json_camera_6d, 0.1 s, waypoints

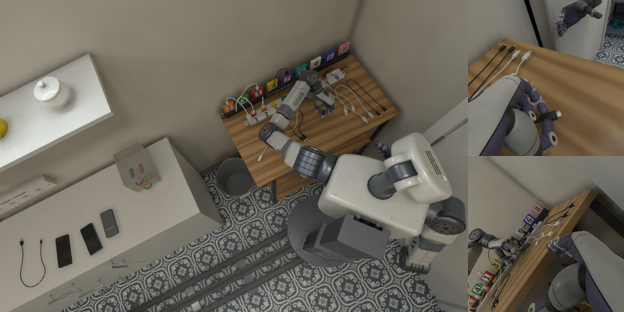R 666 -6 1413, -91 -34 22, 39 -89 23, 96, tips 15 -12 123, 21 106 124, 4 106 125, -13 107 122, -28 104 102. L 452 -215 1504, 3 63 78, -98 -14 15, 2, tips 18 -34 106, 18 -58 108, 7 -44 66, -10 -40 59, -21 -40 54. Base. Camera 2256, -13 -31 -94
{"right": {"position": [0.666, -0.006, 1.413], "rotation": [-0.119, -0.294, -0.948, 0.391, -0.892, 0.227], "gripper": 0.096, "thumb": [0.015, -0.012, 0.123], "index": [0.021, 0.106, 0.124], "middle": [0.004, 0.106, 0.125], "ring": [-0.013, 0.107, 0.122], "little": [-0.028, 0.104, 0.102]}, "left": {"position": [0.452, -0.215, 1.504], "rotation": [-0.198, 0.765, -0.613, -0.980, -0.136, 0.146], "gripper": 0.002, "thumb": [0.018, -0.034, 0.106], "index": [0.018, -0.058, 0.108], "middle": [0.007, -0.044, 0.066], "ring": [-0.010, -0.040, 0.059], "little": [-0.021, -0.040, 0.054]}, "base": [0.000, 0.000, 0.000]}

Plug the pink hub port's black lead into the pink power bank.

{"right": {"position": [0.666, -0.006, 1.413], "rotation": [-0.127, -0.288, -0.949, 0.384, -0.897, 0.220], "gripper": 0.096, "thumb": [0.015, -0.012, 0.123], "index": [0.021, 0.106, 0.124], "middle": [0.004, 0.106, 0.125], "ring": [-0.013, 0.107, 0.122], "little": [-0.028, 0.104, 0.102]}, "left": {"position": [0.464, -0.265, 1.483], "rotation": [-0.086, 0.886, -0.456, -0.996, -0.069, 0.055], "gripper": 0.000, "thumb": [0.018, -0.037, 0.105], "index": [0.019, -0.054, 0.106], "middle": [0.007, -0.045, 0.064], "ring": [-0.010, -0.041, 0.058], "little": [-0.021, -0.041, 0.052]}, "base": [0.000, 0.000, 0.000]}
